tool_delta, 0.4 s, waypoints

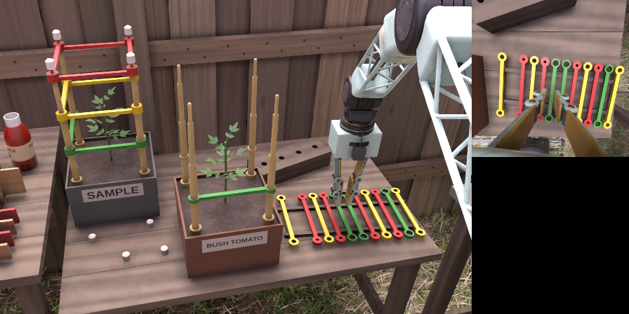R 328 910 1077, -1 100 -3, 100 1 9, 21. Base. Camera 1000, 1 58 81, 100 -1 0

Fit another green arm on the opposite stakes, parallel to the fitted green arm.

R510506555499503497499 B500500500
